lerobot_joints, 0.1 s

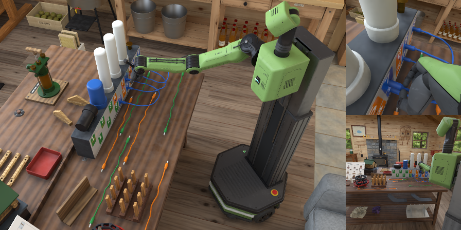R joints 44 33 52 -90 119, 588 -551 903, 48 -1 -88, -62 -71 -33, 0, tips 18 35 106, 19 58 107, 7 43 68, -10 41 60. Torso joints 726. Base. Camera 1006 878 2345, -28 -58 -76, -90 43 0
{"j1.pos": 43.7, "j2.pos": 33.3, "j3.pos": 51.7, "j4.pos": -90.0, "j5.pos": 119.4, "grip.pos": 0, "thumb_x.pos": 17.7, "thumb_y.pos": 35.3, "thumb_z.pos": 105.9, "index_x.pos": 18.6, "index_y.pos": 57.6, "index_z.pos": 106.7, "middle_x.pos": 6.7, "middle_y.pos": 43.4, "middle_z.pos": 68.4, "ring_x.pos": -9.9, "ring_y.pos": 41.1, "ring_z.pos": 60.2, "t1.pos": 726.3, "forward.pos": 0.0, "left.pos": 0.0, "turn_left.pos": 0.0}

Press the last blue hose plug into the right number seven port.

{"j1.pos": 42.6, "j2.pos": 33.4, "j3.pos": 53.8, "j4.pos": -91.2, "j5.pos": 119.2, "grip.pos": 11, "thumb_x.pos": 17.7, "thumb_y.pos": 28.3, "thumb_z.pos": 106.9, "index_x.pos": 17.6, "index_y.pos": 65.4, "index_z.pos": 107.7, "middle_x.pos": 6.7, "middle_y.pos": 43.4, "middle_z.pos": 70.4, "ring_x.pos": -9.9, "ring_y.pos": 40.1, "ring_z.pos": 66.2, "t1.pos": 726.4, "forward.pos": -0.4, "left.pos": 0.0, "turn_left.pos": 0.0}
